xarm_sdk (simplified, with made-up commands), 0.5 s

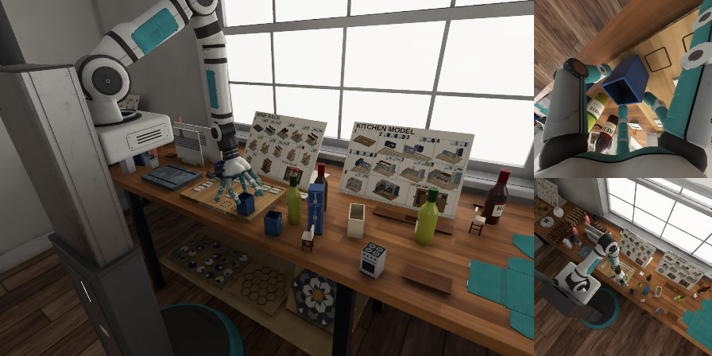R 362 -179 83, -9 -37 -93, 99 2 -11, 68, tips 0 -41 147, 113 -36 129, 25 34 147, -25 34 147, -112 -36 129. Base. Camera -320 -803 614, 71 54 -45, 58 -81 -6
arm.set_servo_cartesian([362.1, -178.5, 82.9, -173.4, 21.3, 93.3])
arm.set_gripper_position(364)
arm.move_thumb(0.0, -41.2, 147.0)
arm.move_index(113.0, -36.3, 129.0)
arm.move_middle(24.9, 34.1, 146.7)
arm.move_ring(-24.8, 33.9, 146.9)
arm.move_little(-112.3, -36.5, 129.4)
base.move(0.0, 0.0, 0.0)

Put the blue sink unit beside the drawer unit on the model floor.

arm.set_servo_cartesian([362.2, -178.9, 74.4, -173.6, 21.3, 93.3])
arm.set_gripper_position(197)
arm.move_thumb(0.0, -30.8, 145.9)
arm.move_index(112.9, -36.2, 129.1)
arm.move_middle(19.6, 27.0, 145.7)
arm.move_ring(-17.3, 23.9, 146.1)
arm.move_little(-112.1, -36.3, 129.9)
base.move(0.0, 0.1, 0.0)
